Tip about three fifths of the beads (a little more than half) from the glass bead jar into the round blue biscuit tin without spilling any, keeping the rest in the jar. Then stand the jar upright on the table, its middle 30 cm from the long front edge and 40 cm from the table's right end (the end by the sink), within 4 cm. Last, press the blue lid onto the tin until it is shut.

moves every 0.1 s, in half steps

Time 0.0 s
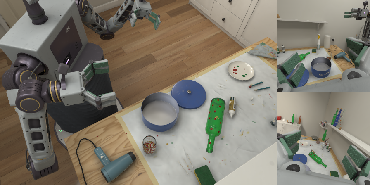C556 R473622345597507524524500403112e391712308 L503660456517506402408466482112e435733538

R498498501 L498498501
R500504500
R503514498499500503500
R508536493498500508500
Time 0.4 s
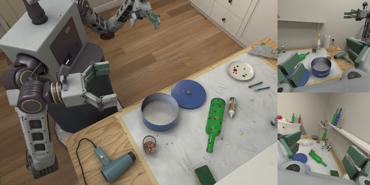C556 R474625344597509524524500403112e390713309 L503660456517506402408466482112e435733538

R514560489497500514500
R519582486496500516500
R523594484495500519500
R523600484494500520500
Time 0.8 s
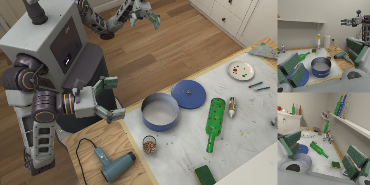C556 R479643341595521524525500403112e383719313 L503660456517506402408466482112e435733538

R524600486495502522500e462526523
R524602486495502522500e466522521
R522602487495500522500
R521602485495500522500
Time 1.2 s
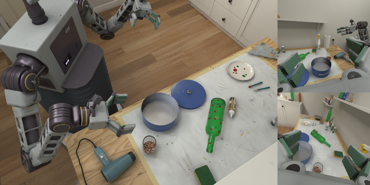C556 R484665338590536523524500403112e374724318 L503660456517506402408466482112e435733538

R519600486495500522500
R519602486494500520500
R519602489494500520500
R516602488495502519500e480504510
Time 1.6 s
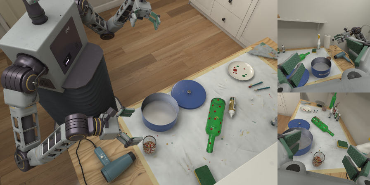C556 R489687335584550521524500403112e367725319 L503660456517506402408466482112e435733538

R516602488496502521500e486504508
R515604491496500521500e489502505
R514602492494500520500e493500500
R512598493493500519500
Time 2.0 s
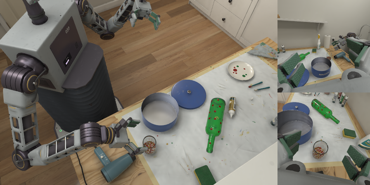C556 R493709332576563519524500403112e364726321 L503660456517506402408466482112e435733538

R510588494494502518500
R507566496497502514500
R502542496498500508500
R499520498
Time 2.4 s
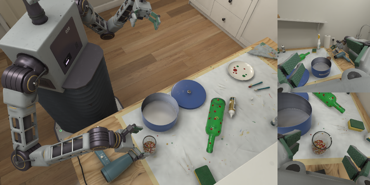C556 R494722331570569517524500403112e363726321 L503660456517506402408466482112e435733538

R498506501
R498498501
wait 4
R498492501
hold
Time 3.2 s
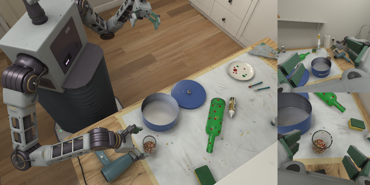C556 R494723331570569517524500403112e363726321 L503660456517506402408466482112e435733538

hold
hold
R502506503501500502500
R506516506501500502495
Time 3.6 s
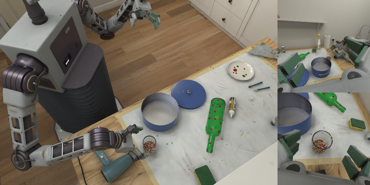C556 R495724332570570517524500403112e363726321 L503660456517506402408466482112e435733538

R514534512
R522550517500500500488e512516521
R526560517
R526560517500500500486
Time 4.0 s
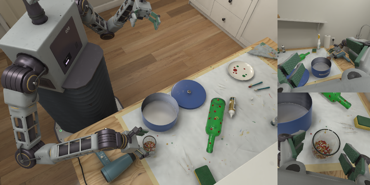C556 R500735335570570517524501403095e365729324 L503660456517506402408466482112e435733538

R522550513
R516536507500500500492
R509520504
R505510501
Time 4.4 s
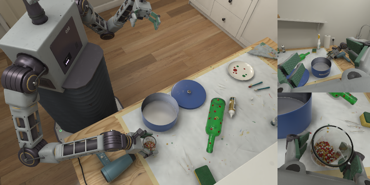C556 R503742336569570517524501403082e367730326 L503660456517506402408466482112e435733538

R503502501
hold
R498498501
R497498499500500500473
hold
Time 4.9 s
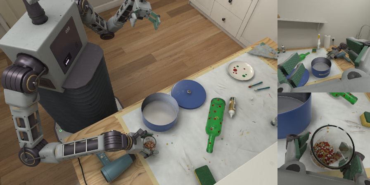C556 R504743336569570517524501403082e367730326 L503660457517506402408466482112e434733538

R498496501
hold
hold
hold
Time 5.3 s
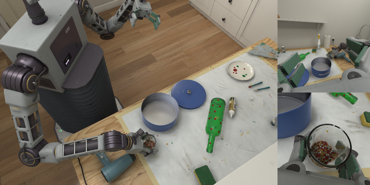C556 R504743336569570517524501403063e367730326 L503660456517506402408466482112e434733538

hold
hold
R498494501
R498484501
R497472499
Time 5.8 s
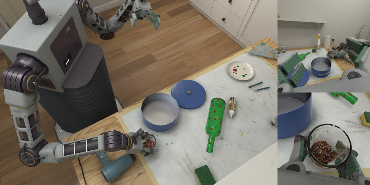C556 R504742336569570517524501403063e368730326 L503660456517506402408466482112e434733538

R497450499
R497430499e525492487
R500418500e531492486
R500424500
